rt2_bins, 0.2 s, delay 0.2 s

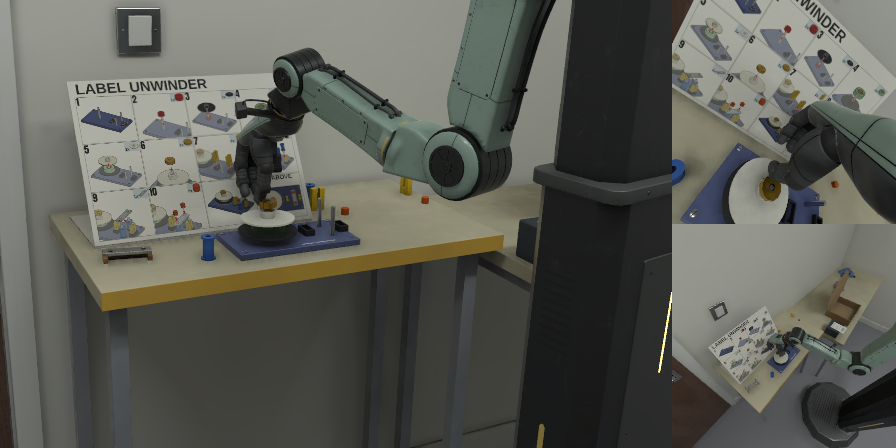R 599 68 935, 0 1 -100, 98 -18 0, 34, tips 26 35 147, 31 88 150, 8 88 150, -13 48 79. Base. Camera -688 893 1372, 75 -59 -31, -61 -79 4

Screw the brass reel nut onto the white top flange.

0 122 129 128 128 128 128 150 127 124 129 128 128 128 128 128 128 128 128 128 128 128 128
